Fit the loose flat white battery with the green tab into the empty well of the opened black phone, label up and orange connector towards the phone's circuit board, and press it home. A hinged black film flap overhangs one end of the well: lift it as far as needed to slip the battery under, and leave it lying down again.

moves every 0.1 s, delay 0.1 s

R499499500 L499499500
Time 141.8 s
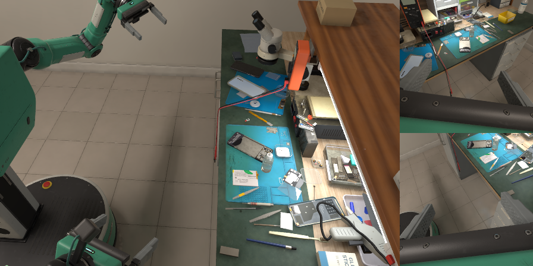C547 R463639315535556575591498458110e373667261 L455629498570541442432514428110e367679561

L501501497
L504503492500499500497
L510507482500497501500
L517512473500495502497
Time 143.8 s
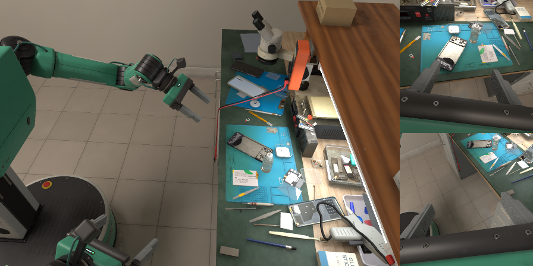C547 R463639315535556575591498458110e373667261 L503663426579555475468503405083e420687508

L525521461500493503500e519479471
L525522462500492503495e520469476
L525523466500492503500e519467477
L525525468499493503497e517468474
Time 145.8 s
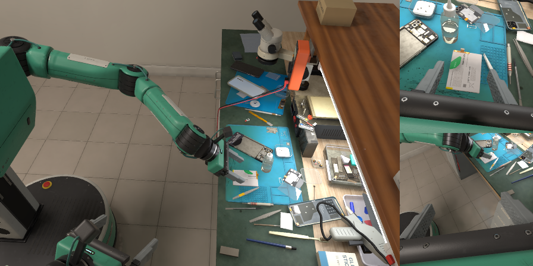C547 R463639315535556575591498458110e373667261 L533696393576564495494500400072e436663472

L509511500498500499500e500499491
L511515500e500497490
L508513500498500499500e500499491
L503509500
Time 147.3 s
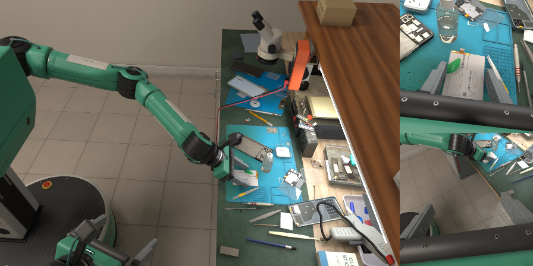C547 R463639315535556575591498458110e373667261 L538704393577564494494497400063e436663468

L499495501
L499490501
L499485502
L500482503
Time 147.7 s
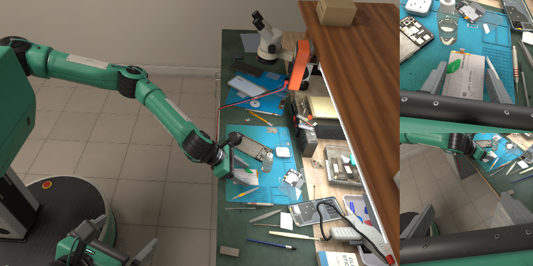C547 R463639315535556575591498458110e373667261 L538702393577564494494497400063e436663468

L499488503
L499495502
hold
hold
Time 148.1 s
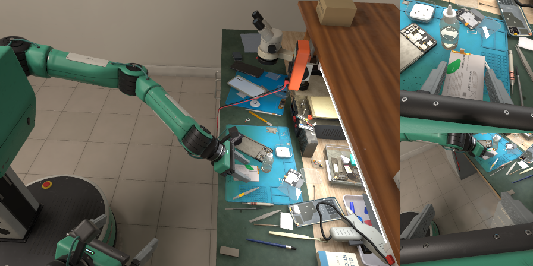C547 R463639315535556575591498458110e373667261 L538698393577564494494497400063e436661470

L497498506500502499500
L496497512500505499500
L495496524500509499500
L495495531499513499500
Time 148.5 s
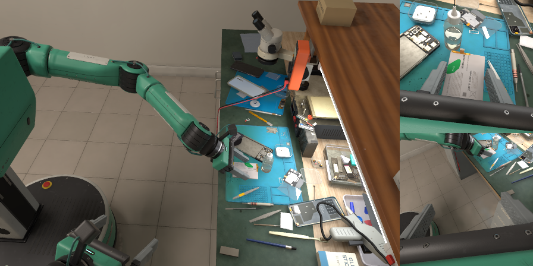C547 R463639315535556575591498458110e373667261 L537697396577563492491498400063e436661474

L497495537499516498500
L500496539500518498500
R499499501 L504498538500518498500
L508499538499518498500
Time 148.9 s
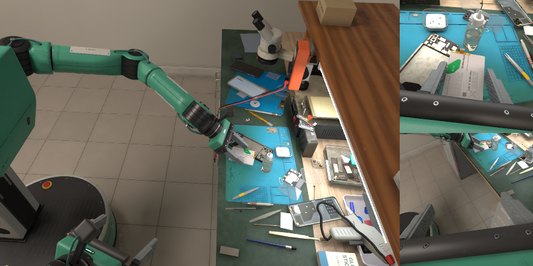C547 R463639315535556575591498458110e373667261 L536696412574561472466499406063e434662495

L511501536499517497500
R499499501 L513502533500515497500
L511502524500511498500e498497507
L508500515500507499500
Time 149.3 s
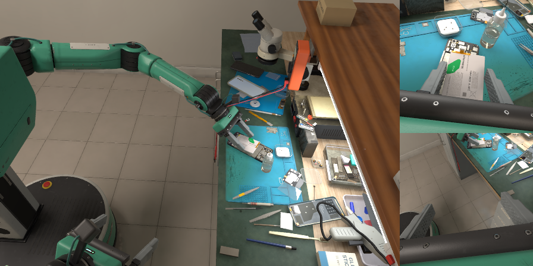C547 R463639315535556575591498458110e373667261 L541697426567559455445500416063e430661507

L503499508
L500499503
hold
hold
hold
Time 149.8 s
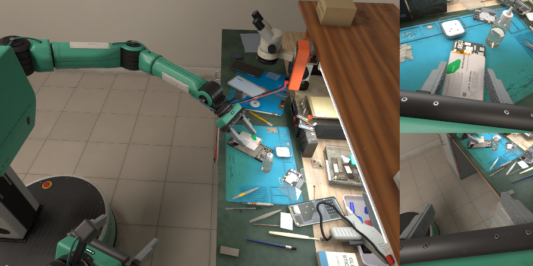C547 R463639315535556575591498459110e373667261 L543697429566559453442500419063e430660508

hold
hold
L498499500
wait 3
L501499499499500499500
L504499496
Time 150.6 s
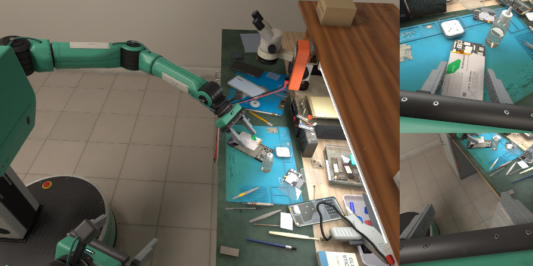C547 R463639315535556575591498458110e373667261 L543698428566559453442500419063e430660508

L508501493499500498500
L511502491498500498500
L508505492498501498500
L504507496499500498500
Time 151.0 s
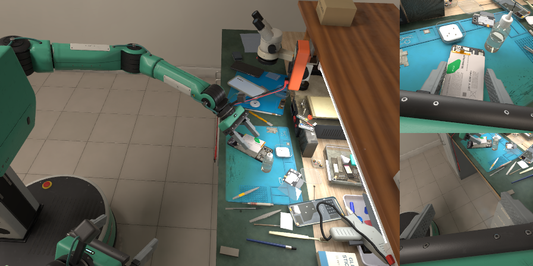C547 R463639315535556575591498458110e373667261 L546698425567556451441500419063e431662504

L500508500499500498500
L497505502
L495502504
L493500505
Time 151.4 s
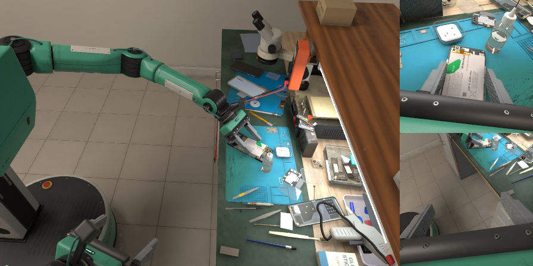C547 R463639315535556575591498458110e373667261 L547702424568554450441500419063e431664502

L493500505
L493499504
L494499504501500501500
L495500504
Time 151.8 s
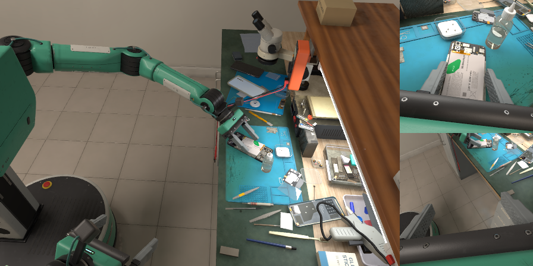C547 R463639315535556575591498458110e373667261 L545702426568554450441500419063e430664505

hold
L498499501
hold
hold
L499499501500500500510
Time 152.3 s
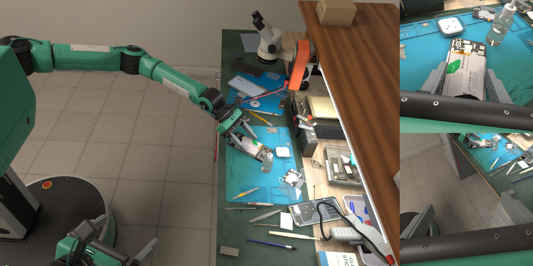C547 R463639315535556575591498458110e373667261 L544702427567555451441500419063e430664506

L499499501500500500507
hold
hold
L498497500
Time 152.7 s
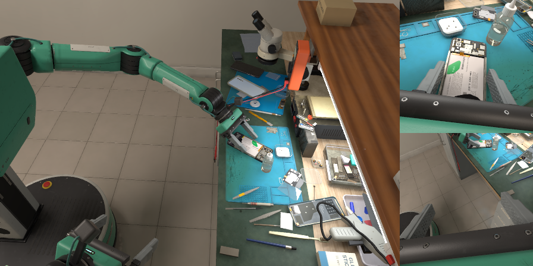C547 R463639315535556575591498458110e373667261 L544702427567555451441500419070e430664506

L498494500
L498493501
L497495501
L497497500
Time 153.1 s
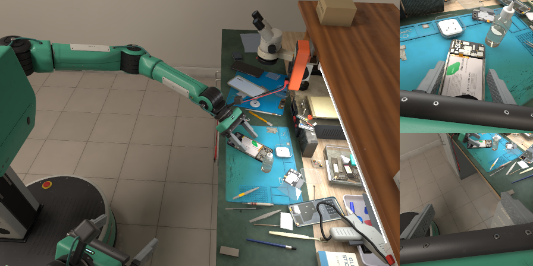C547 R463639315535556575591498458110e373667261 L544701427567555451441500419070e430663507

hold
hold
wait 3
L499499502
hold
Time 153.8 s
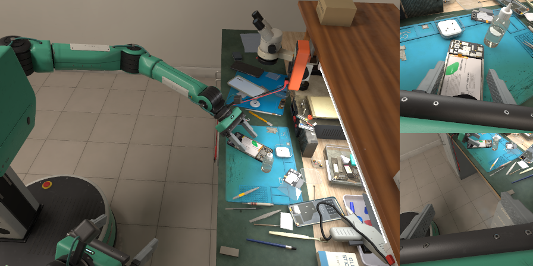C547 R463639315535556575591498458110e373667261 L543700426567555451441500419070e430663507

hold
hold
L499499501500500500460
L499499501500500500460
L498498501500500500460
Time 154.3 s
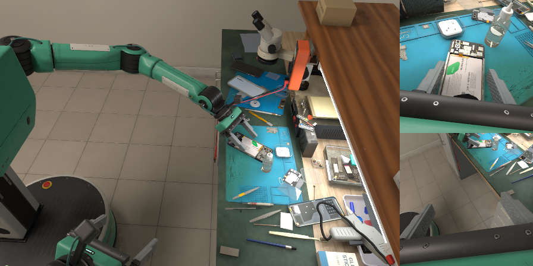C547 R463639315535556575591498458110e373667261 L543700427567555451441500419059e430663507

L498498501500500500460
L499499501499500500470
hold
hold
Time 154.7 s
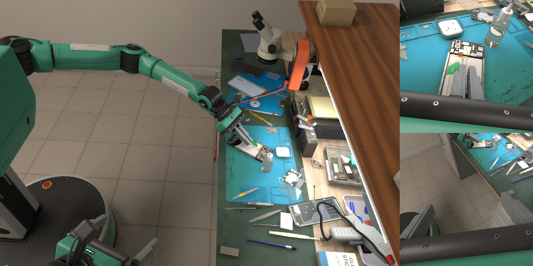C547 R463639315535556575591498458110e373667261 L543700427567555450441499419000e429663507

hold
L499500500
L499504500
L499506500
L499507500
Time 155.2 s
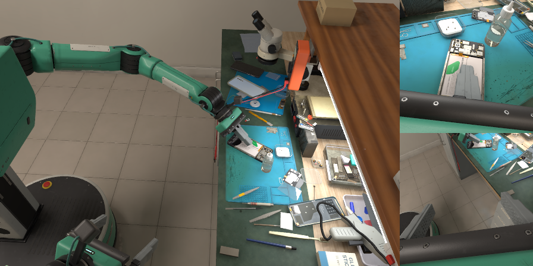C547 R463639315535556575591498458110e373667261 L544702427567555450441499419000e429664507

L498507500
L498508501
L498511502
L499513501501500501500
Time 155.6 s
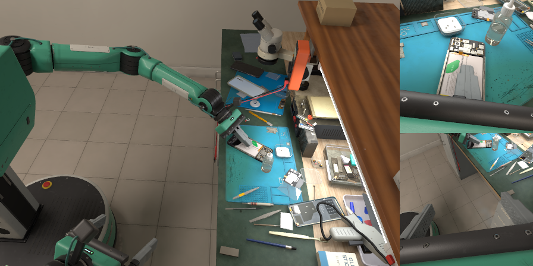C547 R463639315536556575591498458110e373667261 L544703426568554450441500419000e429665507

L499514501
L498515501
hold
hold
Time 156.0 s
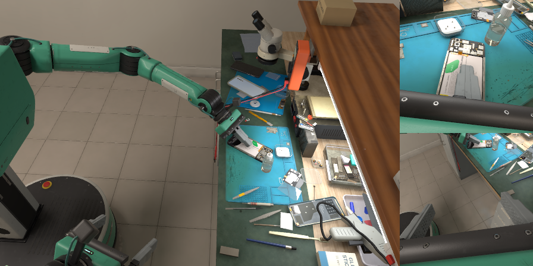C547 R463639315536556575591498458110e373667261 L544703426569553450441500419000e429666506

hold
L498510502
L498504502502500503512
L496491503
L493478504501500502540
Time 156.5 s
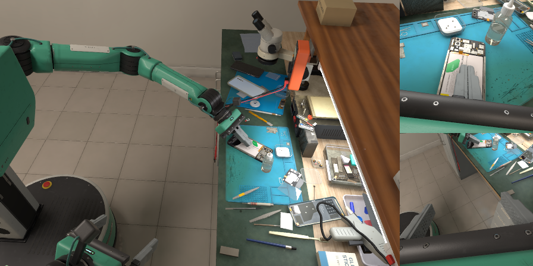C547 R464639315535556575591498458110e373667262 L543703427568554450441500419010e429665507

L487465509500500501540
L481462513500500500540
L481465515500500500537
L483471512500500500527e494485519
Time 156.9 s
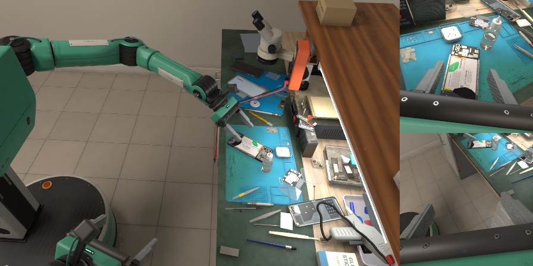C547 R463639315535556575591498459110e373667261 L538689431568555451441500419083e427660514

L488479509
L492486506
hold
L498498501
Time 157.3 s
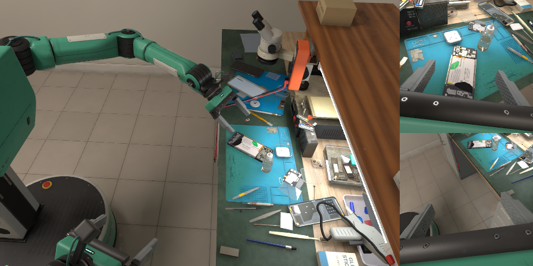C547 R463639315535556575591498458110e373667261 L533682434568555451441500419100e425655521

hold
hold
hold
hold
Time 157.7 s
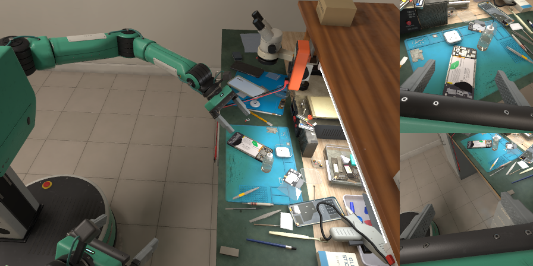C547 R463639315535556575591498459110e373667261 L533681434567555451441500419100e425654522

hold
hold
hold
hold
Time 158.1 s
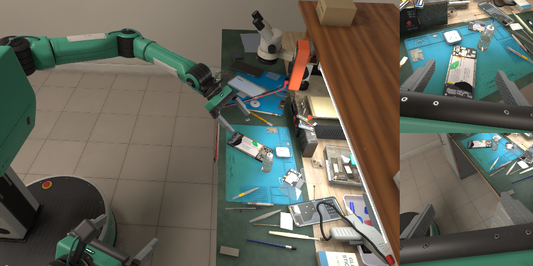C547 R463639315535556575591498459110e373667261 L533681434567555451441500419100e425654522

done
